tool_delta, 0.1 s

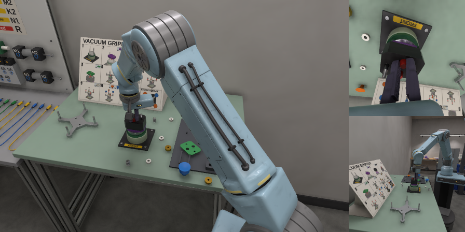R -147 533 652, -2 100 2, -95 -2 -32, 10. Base. Camera 651, 1 62 78, 100 -2 0

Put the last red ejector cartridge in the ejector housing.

R500500500501500500515
